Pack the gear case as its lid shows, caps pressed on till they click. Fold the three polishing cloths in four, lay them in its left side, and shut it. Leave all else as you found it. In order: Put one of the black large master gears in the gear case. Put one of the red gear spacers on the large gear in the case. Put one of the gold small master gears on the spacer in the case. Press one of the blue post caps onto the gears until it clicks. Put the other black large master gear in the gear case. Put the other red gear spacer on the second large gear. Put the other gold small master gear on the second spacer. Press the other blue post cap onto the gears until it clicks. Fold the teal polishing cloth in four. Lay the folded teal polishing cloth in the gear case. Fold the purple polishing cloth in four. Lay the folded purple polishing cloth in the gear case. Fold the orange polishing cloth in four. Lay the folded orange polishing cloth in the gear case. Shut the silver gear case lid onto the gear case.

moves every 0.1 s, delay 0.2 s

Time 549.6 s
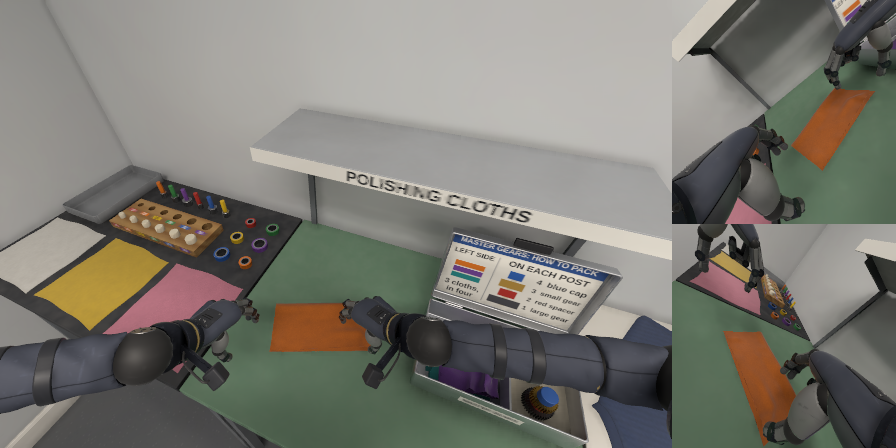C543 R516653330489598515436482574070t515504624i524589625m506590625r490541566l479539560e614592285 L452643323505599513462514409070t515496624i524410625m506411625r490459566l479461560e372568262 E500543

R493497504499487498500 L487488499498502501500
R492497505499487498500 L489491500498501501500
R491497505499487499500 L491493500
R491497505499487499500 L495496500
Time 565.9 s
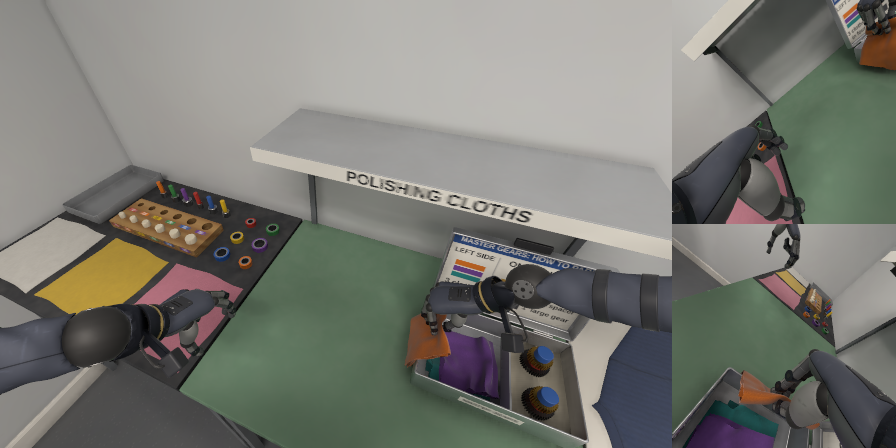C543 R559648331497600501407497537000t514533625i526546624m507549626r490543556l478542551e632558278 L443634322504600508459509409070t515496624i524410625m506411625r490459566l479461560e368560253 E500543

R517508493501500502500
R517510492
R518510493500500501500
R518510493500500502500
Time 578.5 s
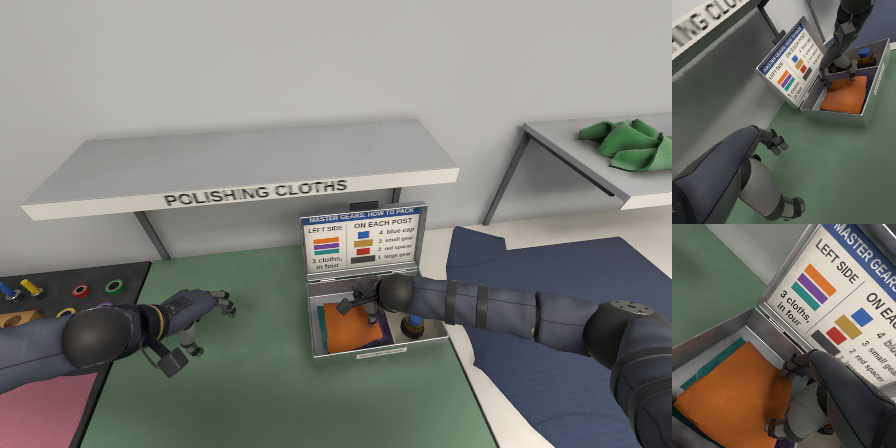C543 R522664351501600495470505595061t515509625i524585625m506585625r490540566l478539560e600591298 L443634322504600508459509409070t515496624i524410625m506411625r490459566l479461560e368560253 E500543

hold
R501501499
hold
hold
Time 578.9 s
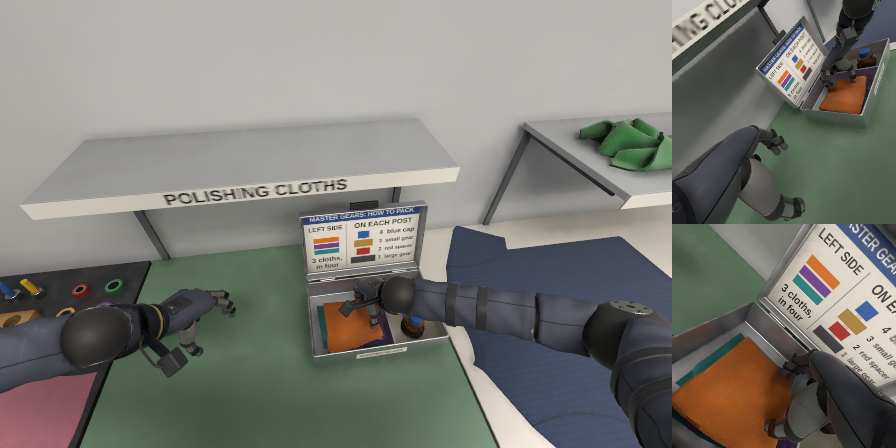C543 R523666352501600495470505595061t515509625i524585625m506585625r490540566l478539560e600591298 L443634322504600508459509409070t515496624i524410625m506411625r490459566l479461560e368560253 E500543

hold
R500494500t500504500i500495500m500495500
R500488500
R500482500t500504500i500495500m500495500
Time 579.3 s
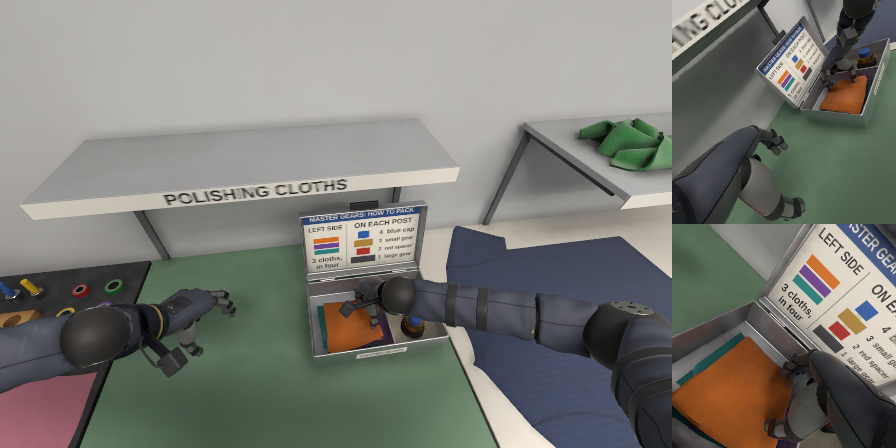C543 R524666351501600495470505595061t515509625i524585625m506584625r490540566l478539560e600591298 L443634322504600508459509409070t515496624i524410625m506411625r490459566l479461560e368560253 E500543

R500478499501500500500t500504500i500496500m500496500
R501472498506500501500
R502469497510500503500t500504500
R502468496511500504500t501515497i499492499m500493498r500500498l500501498e516492492
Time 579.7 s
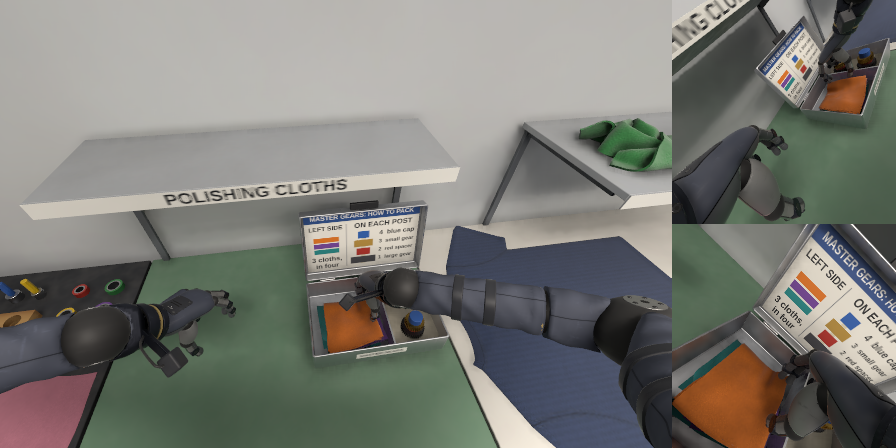C543 R523659351501600496470504595050t515513625i524579625m506579625r490540566l478539560e602588298 L443634322504600508459509409070t515496624i524410625m506411625r490459566l479461560e368560253 E500543

R501469496512500504500t500503500i500498500m500498500r500500501l501500500e514492493
R501471497512500503500t499498500i500501500m500501500r500500501e512496492
R501474499512500503500t499493501m500504501l500500501
R501476501512500504500
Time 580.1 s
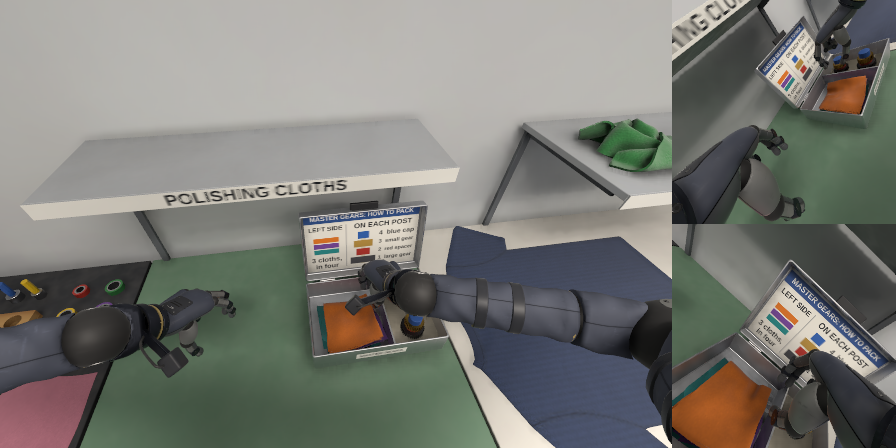C543 R524643350495599515471484594036t516522624i524574625m506574625r490540566l479539559e609585295 L443634322504600508459509409070t515496624i524410625m506411625r490459566l479461560e368560253 E500543

R501477501512500504500
R501478503512500504500
R501480504512500504500
R501480505513500504500
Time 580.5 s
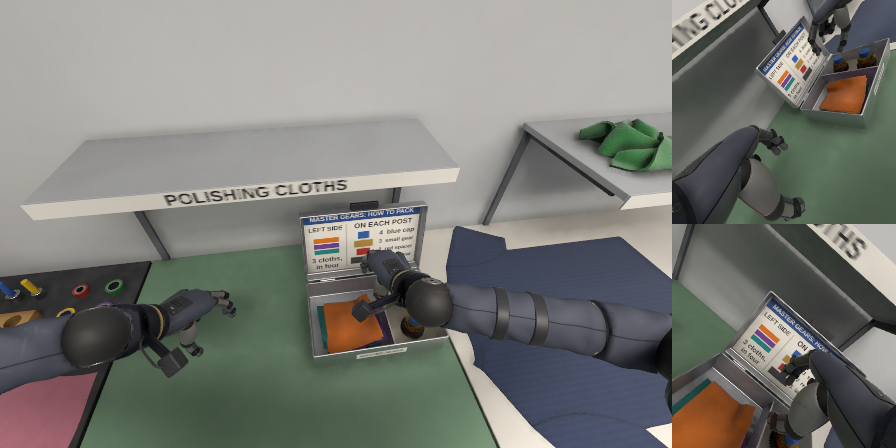C543 R524632351490594533472466590045t515517624i524576625m506577625r490540566l478539560e613585291 L443634322504600508459509409070t515496624i524410625m506411625r490459566l479461560e368560253 E500543

R501480506513500503500e505500495
R501480508512500503500
R501480510511500504500
R500482514511500504500
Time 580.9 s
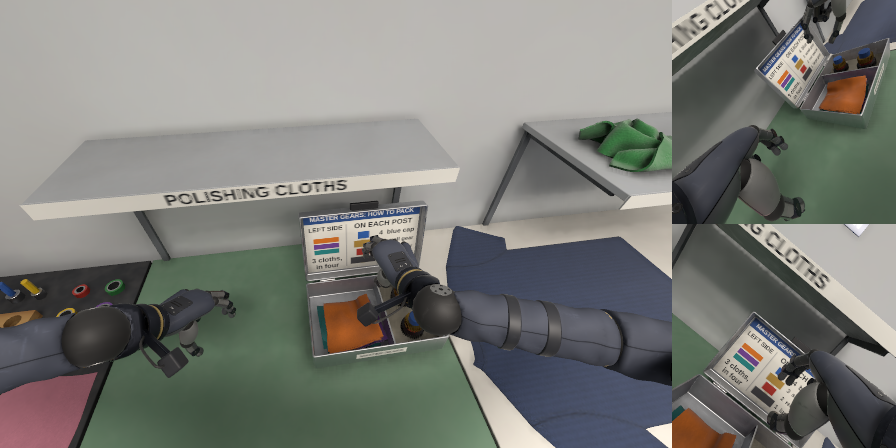C543 R524624354485587548474450583045t515517624i524576625m506577625r490540566l478539560e616586288 L443634322504600508459509409070t515496624i524410625m506411625r490459566l479461560e368560253 E500543

R500483517510500503500
R499486518509500502500
R499487519508500502500
R499489518507500502500
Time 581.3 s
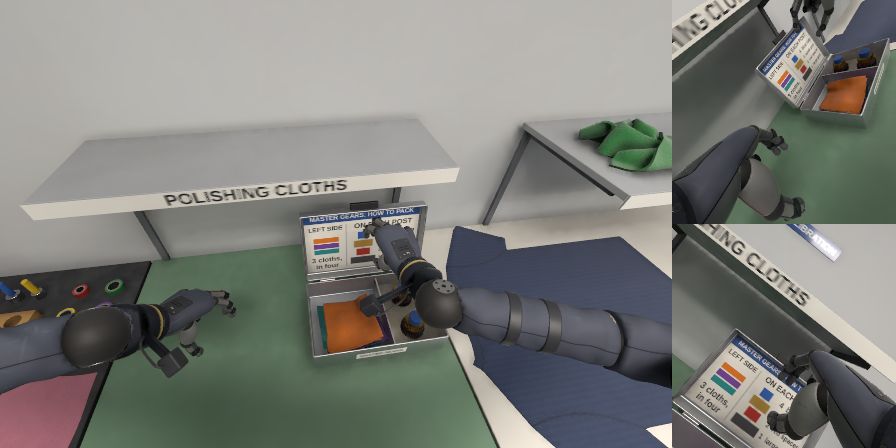C543 R524615362481576562477435572045t515517624i524576625m506577625r490540566l478539560e616587287 L443634322504600508459509409070t515496624i524410625m506411625r490459566l479461560e368560253 E500543

R499490516506500502500e496499505
R500492513505500502500
R500494510504500501500
R500497505
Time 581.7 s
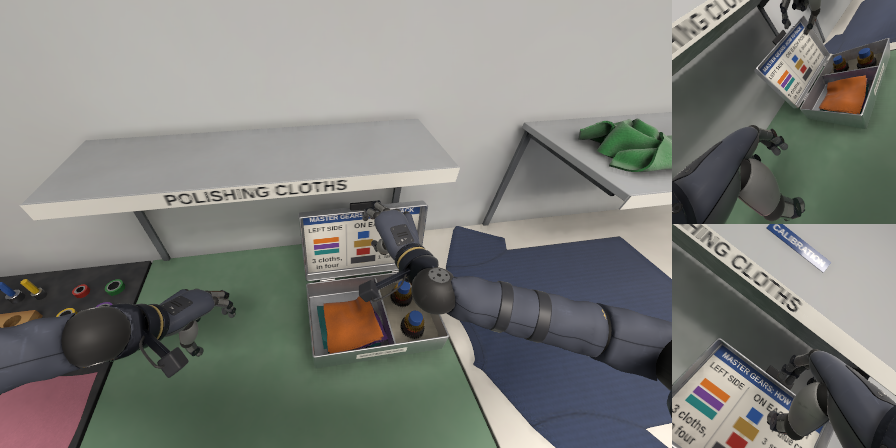C543 R524610369479569569479427566045t515517624i524576625m506577625r490540566l478539560e614588288 L443634322504600508459509409070t515496624i524410625m506411625r490459566l479461560e368560253 E500543

hold
hold
hold
R499500505
R498500511
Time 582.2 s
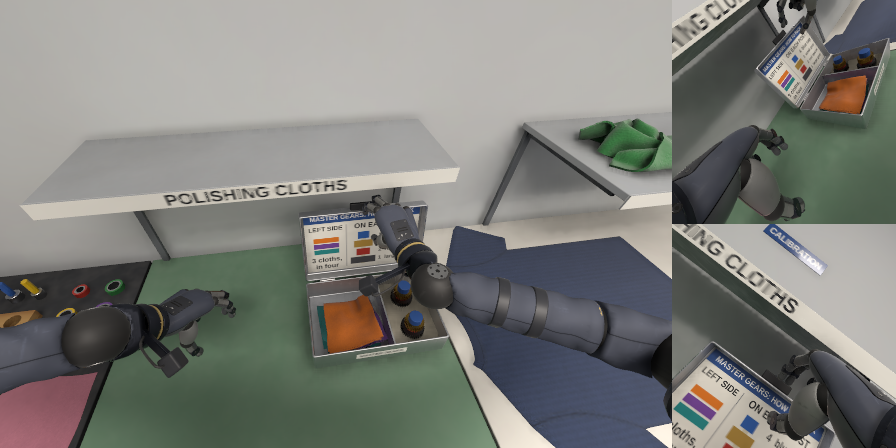C543 R524609371478567571480426564045t515517624i524576625m506577625r490540566l478539560e613588289 L443634322504600508459509409070t515496624i524410625m506411625r490459566l479461560e368560253 E500543

R497500513
R498500513
R498499513
R498499513500500501500
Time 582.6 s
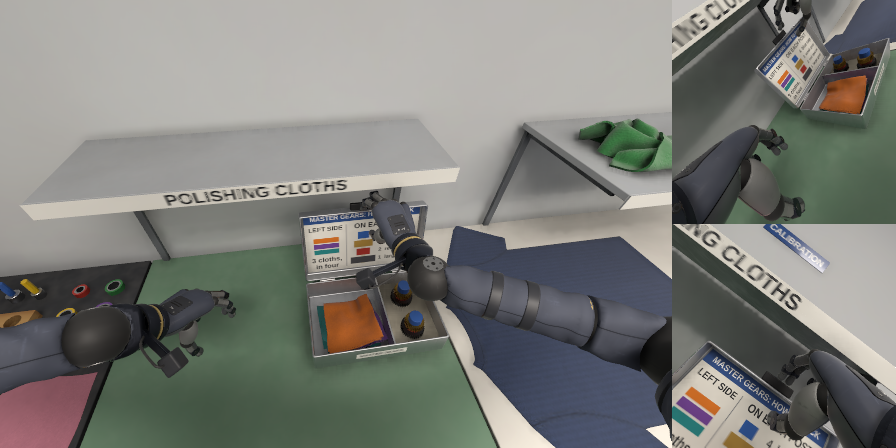C543 R523609376478567571480426564045t515517624i524576625m506577625r490540566l478539560e612588291 L443634322504600508459509409070t515496624i524410625m506411625r490459566l479461560e368560253 E500543

R499500512
R499500512e495497506
R498500513e494496507
R498501513
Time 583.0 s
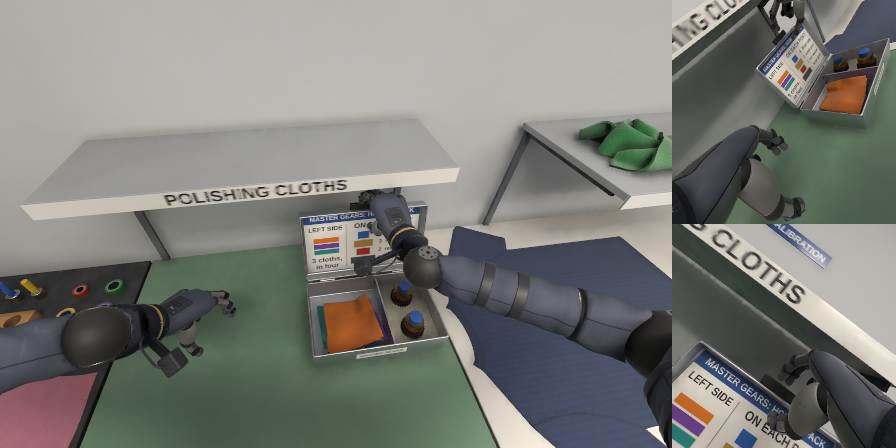C543 R522609381478567571480426564045t515517624i524576625m506577625r490540566l478539560e609588293 L443634322504600508459509409070t515496624i524410625m506411625r490459566l479461560e368560253 E500543

R498504512
R498506511
R499508506
R500509501
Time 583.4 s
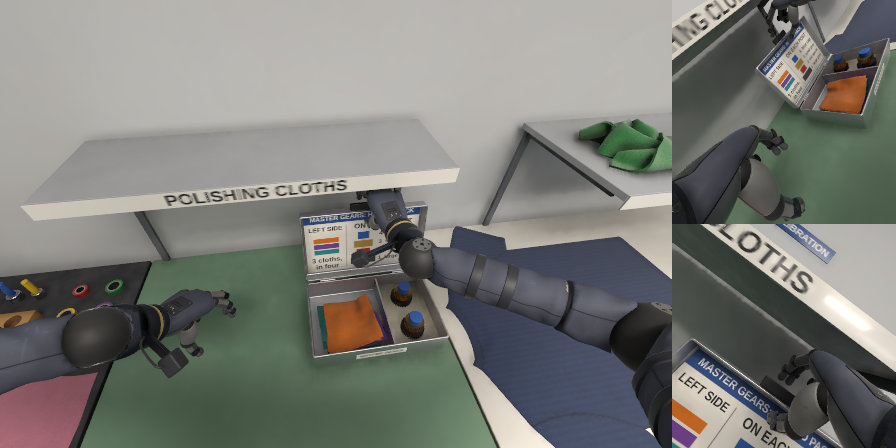C543 R521610387478567571480426564045t515517624i524576625m506577625r490540566l478539560e606588295 L443634322504600508459509409070t515496624i524410625m506411625r490459566l479461560e368560253 E500543

R501509498
R501508498
hold
R500501499
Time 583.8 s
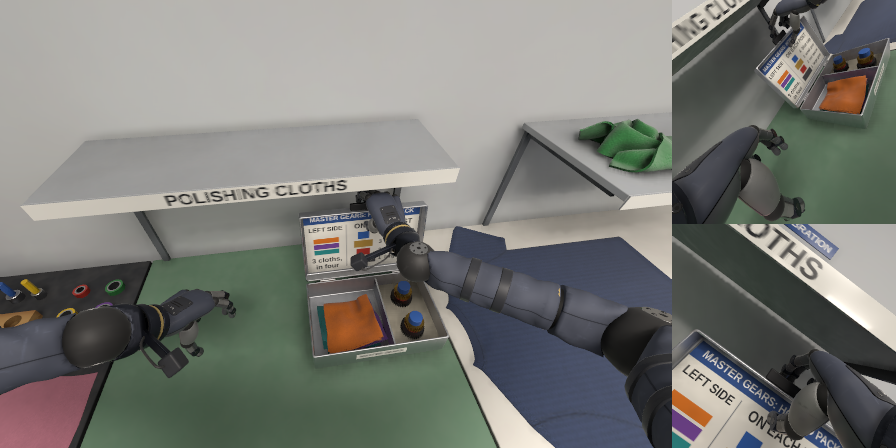C543 R521614388478567571480426564045t515517624i524576625m506577625r490540566l478539560e604590295 L443634322504600508459509409070t515496624i524410625m506411625r490459566l479461560e368560253 E500543

hold
hold
R500497499t500506500i500501500m500496500
R500495499m500495500
R500496498m500495500
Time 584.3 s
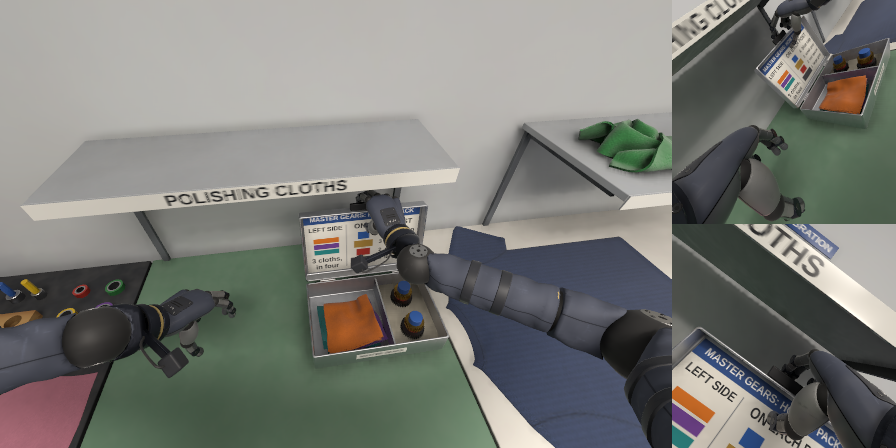C543 R521615387478567571480426564045t515517624i524577625m506577625r490540566l478539560e604591295 L443634322504600508459509409070t515496624i524410625m506411625r490459566l479461560e368560253 E500543

R500498496499500499500t500503499i500497500m500499500
R501498494t501512498i499492500m500496499r500500498l501500498
R501497492498500499500t502521494i499487498m500491497r500500497l501500497
R501497490t502525492i499485497m499488496r500500497
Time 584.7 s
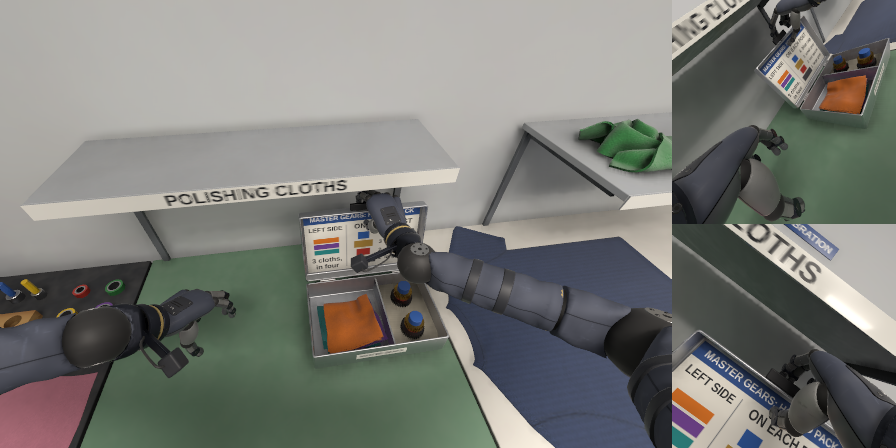C543 R521613386478568570480426565036t515524624i524577625m506572625r490540566l478539560e605590295 L443634322504600508459509409070t515496624i524410625m506411625r490459566l479461560e368560253 E500543

R502497489498500500500t499490502i500498500m500503501r500500502l500500502e506493500
R502497489497500500500t498481505m500507503r500500502l500500502
R502496488497500499500t498479505i501504502
R502496487497500499500t500492501
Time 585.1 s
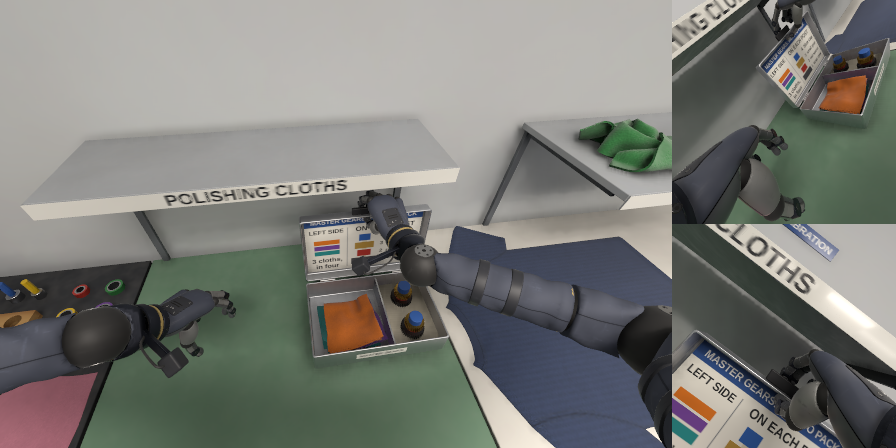C543 R522612382479570568479428567019t516534622i523569625m506567624r490540565l479539559e607588294 L443634322504600508459509409070t515496624i524410625m506411625r490459566l479461560e368560253 E500543

R502497487496500499500t500499500
R502497487495500498500t500502499i500499500
R502497487495500498500
R502497488495500499500t500501500i500498500
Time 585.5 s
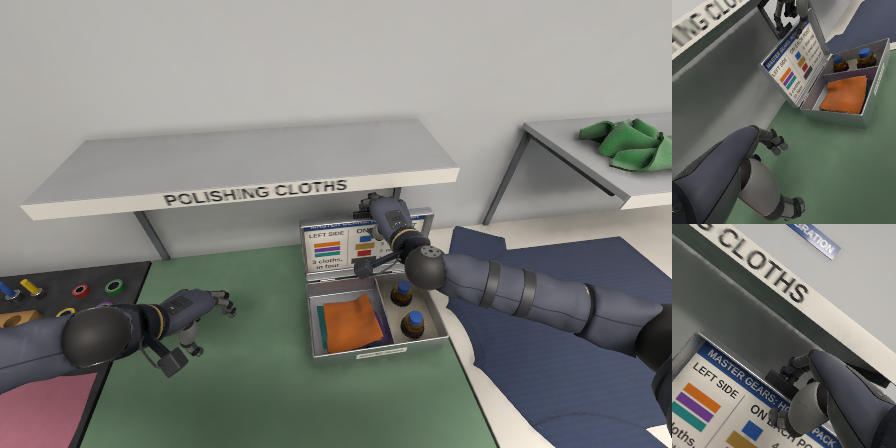C543 R522611376480574564478433571036t515521625i524573626m506571625r490540566l479539559e610585293 L443634322504600508459509409070t515496624i524410625m506411625r490459566l479461560e368560253 E500543

R502498488495500499500i500498499
R502498487494500498500i500497499
R501497487493500497500
R501498488493500498500
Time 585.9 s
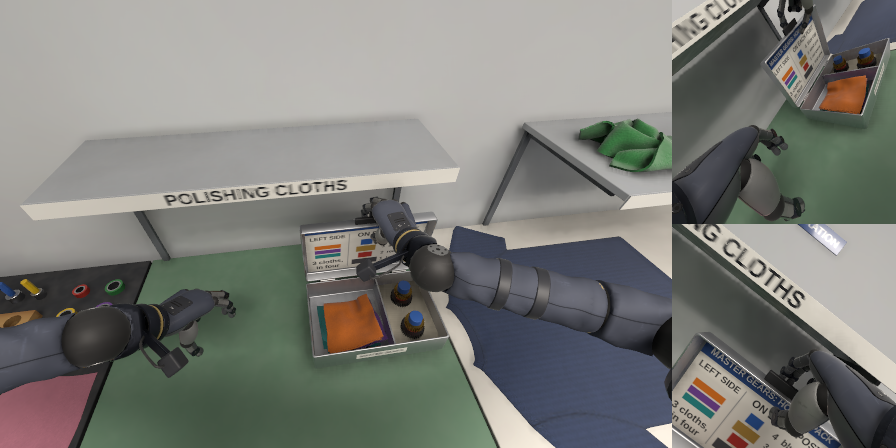C543 R524610371482579558477439576034t515522624i524572626m506571625r490540566l479539559e613582293 L443634322504600508459509409070t515496624i524410625m506411625r490459566l479461560e368560253 E500543

R502499489494500498500i499499500e504489502
R502499490494500498500
R502499490494500498500
R501499490494500499500
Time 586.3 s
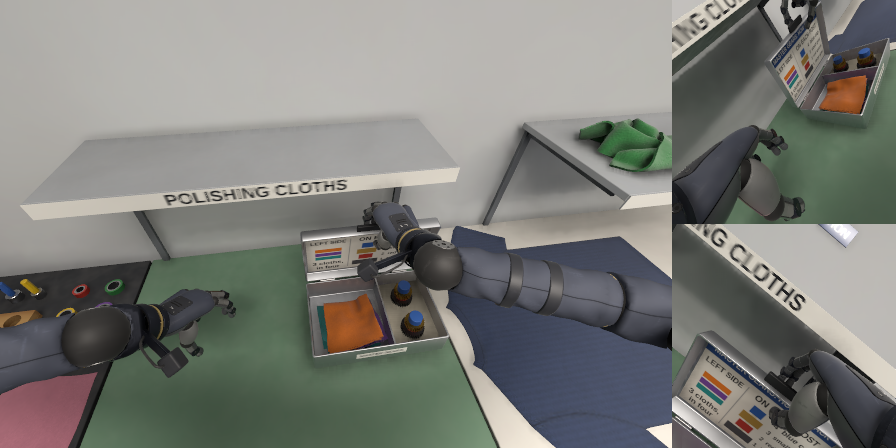C543 R524609366485585550475447581033t515523625i524571625m506571625r490540566l479539559e614578294 L443634322504600508459509409070t515496624i524410625m506411625r490459566l479461560e368560253 E500543

R501499490495500499500
R501499490495499498500
R501500492496500498500i500499499
R501499494497500499500
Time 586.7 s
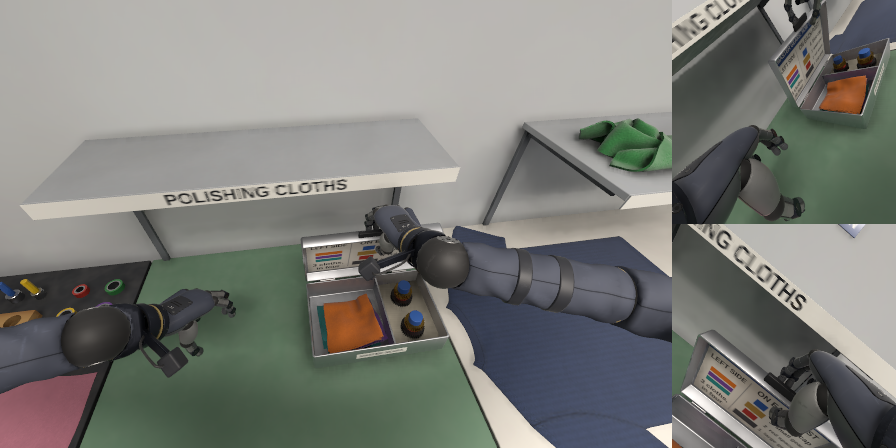C543 R525609361486589544474454585033t515523625i523571626m506571625r490540566l479539559e615575294 L443634322504600508459509409070t515496624i524410625m506411625r490459566l479461560e368560253 E500543

R500498496498500500500
R501497498
R501498498
R501499498i501500501
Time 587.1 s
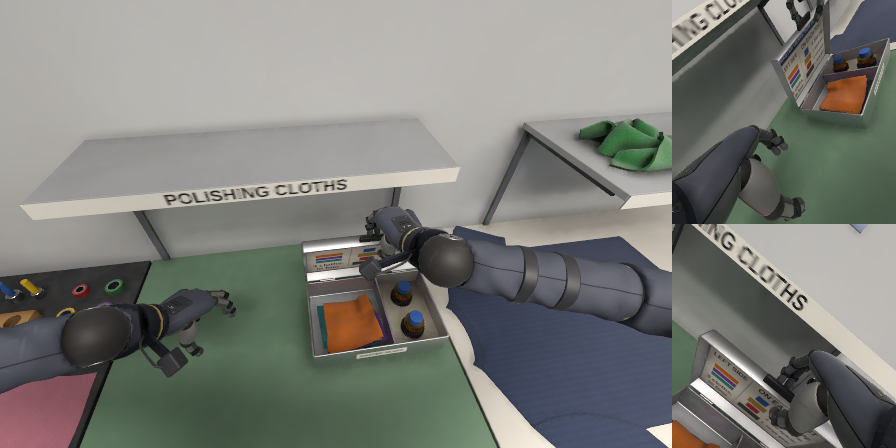C543 R525609358488591540473459587033t515522625i523570625m506571625r490540566l479539559e616573294 L443634322504600508459509409070t515496624i524410625m506411625r490459566l479461560e368560253 E500543

R500500497
R500501497501500500500
R500502497
R501502497
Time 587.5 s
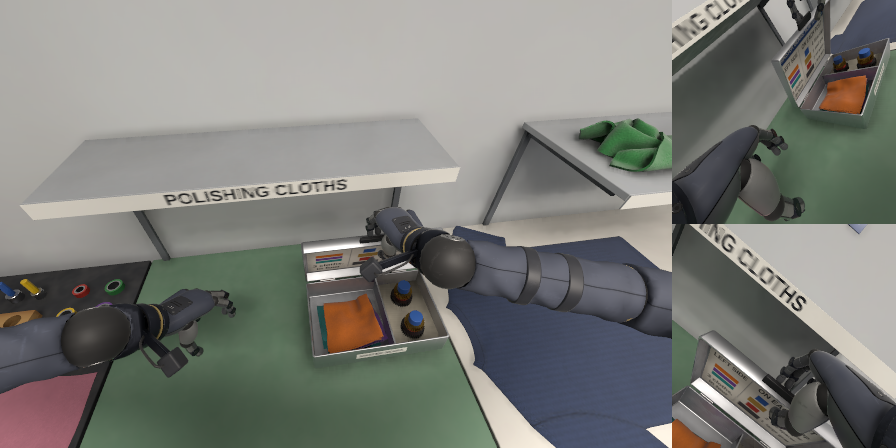C543 R526608358488591540473458587033t515522625i524571626m506571625r490540566l479539559e616573294 L443634322504600508459509409070t515496624i524410625m506411625r490459566l479461560e368560253 E500543

R501501497
hold
Ri499500500
hold
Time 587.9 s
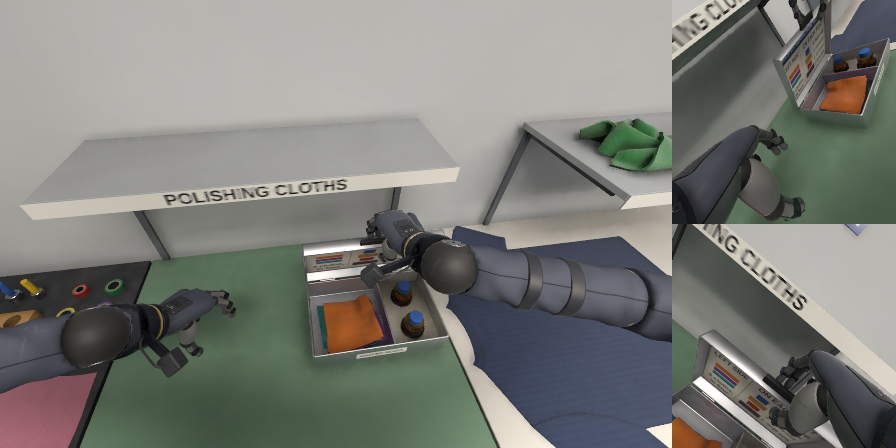C543 R526609356488591540473458587033t515522625i524571626m506571625r490540566l479539559e617574293 L443634322504600508459509409070t515496624i524410625m506411625r490459566l479461560e368560253 E500543

hold
R500501498501500500500t500506500i500494500m500495500
R500503496
R501504494502500501500t500505500i500499500m500495500
R501503493503500501500t500505500m500495500
R502503492504500501500t500502499i500496499m500499499
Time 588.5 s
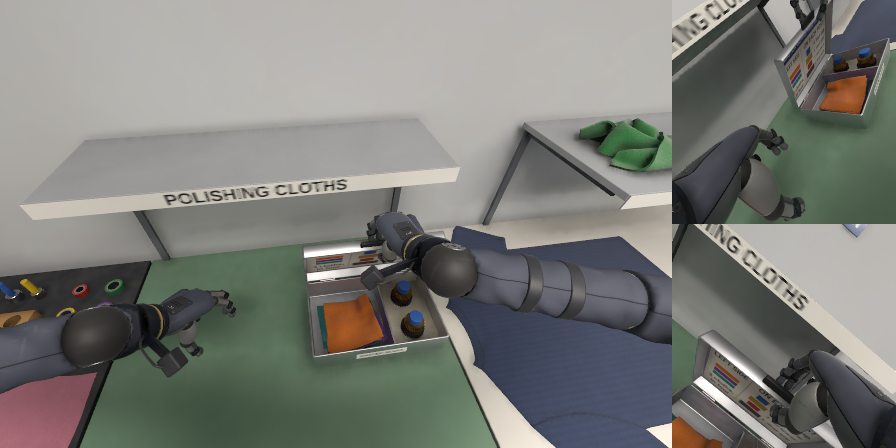C543 R526610356488590541473457586025t515527625i524567626m506567625r490540566l479539559e617575293 L443634322504600508459509409070t515496624i524410625m506411625r490459566l479461560e368560253 E500543

R502504491504500501500t501511497i499490498m500495498r500500499l500500499
R502505489504500501500t502520493i499485496m500491496r500500497l500500497
R502506487505500502500t503525490i498486495m499488495l501500497e505505491
R502507486506500502500t502518492i499489496r500500497e506507489
